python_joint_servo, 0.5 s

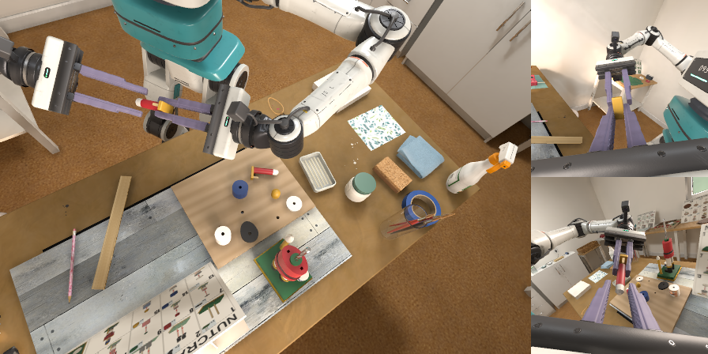R joints 109 14 -125 91 26 43 96, 376 164 313, -35 89 -30, 86 18 -47, 35. L joints -50 88 40 110 -15 65 -65, 368 222 320, 8 -97 -23, -86 -18 48, 17. Torso joints 357. Base. Camera 635 518 801, -43 -9 -90, -43 90 11
right.servo_j([1.908, 0.242, -2.186, 1.592, 0.452, 0.758, 1.668])
right.gripper.move(0.035)
left.servo_j([-0.870, 1.538, 0.690, 1.925, -0.269, 1.129, -1.130])
left.gripper.move(0.017)
torso.move(0.357)
base.move(0.000, 0.000, 0.000)

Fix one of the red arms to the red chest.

right.servo_j([2.039, 0.498, -2.231, 1.795, 0.360, 0.623, 1.557])
left.servo_j([-0.849, 1.460, 0.731, 1.938, -0.377, 1.123, -1.022])
left.gripper.move(0.000)
